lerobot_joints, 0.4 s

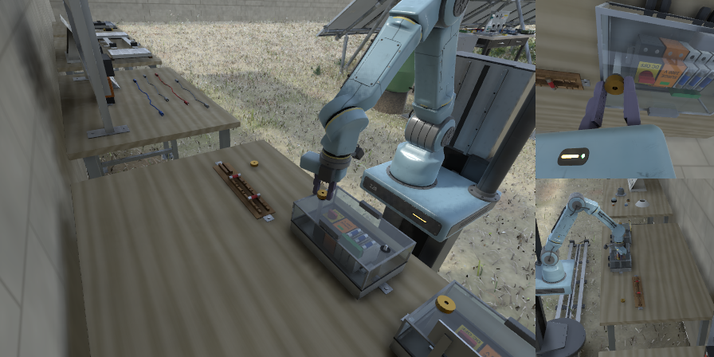R joints -5 26 1 112 -14 49 -27, 516 48 109, 0 0 -100, -36 93 0, 25. Torso joints 508. Base. Camera 955 437 524, -46 -69 -56, -85 53 5
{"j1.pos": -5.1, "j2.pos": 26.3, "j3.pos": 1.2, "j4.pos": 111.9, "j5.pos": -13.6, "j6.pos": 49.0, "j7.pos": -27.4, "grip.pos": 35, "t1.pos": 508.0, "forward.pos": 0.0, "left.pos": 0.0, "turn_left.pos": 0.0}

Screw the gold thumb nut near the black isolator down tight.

{"j1.pos": -15.6, "j2.pos": 28.2, "j3.pos": -13.3, "j4.pos": 109.5, "j5.pos": -4.8, "j6.pos": 50.8, "j7.pos": 17.7, "grip.pos": 22, "t1.pos": 508.0, "forward.pos": 0.0, "left.pos": -0.1, "turn_left.pos": 0.0}
